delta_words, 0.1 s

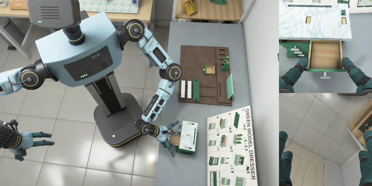R -495 823 147, 0 100 0, 89 0 46, 112, tips 19 -66 131, 19 66 131, -19 66 131, -19 -66 131. L 109 1135 236, 75 65 -15, -20 0 -98, 112, tips 18 92 115, 19 -92 115, -19 -35 132, -19 35 132. Base. Camera 1261, -7 91 42, 100 7 0

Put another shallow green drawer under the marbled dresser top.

R right 0 tipaway 0 L right 17 near 3 tipaway 0t500500500i500500500m500515498r500484497 B500500500
